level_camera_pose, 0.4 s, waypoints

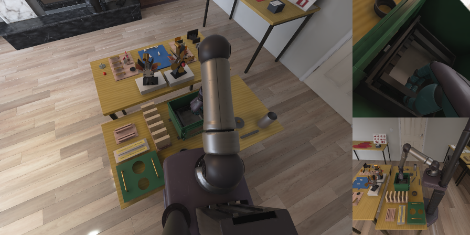R 160 868 503, 34 93 16, -84 38 -39, 10, tips 14 35 124, 23 60 125, 7 60 125, -10 43 56, -22 42 51. Base. Camera 981, 0 88 47, 100 0 0
R540717376534593516416538461010t500500500i500500500m500500500r500500500l500500500 B500500500

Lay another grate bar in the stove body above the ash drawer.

R540716376534593516416538461018t500497500i500504500m500504500l501499501
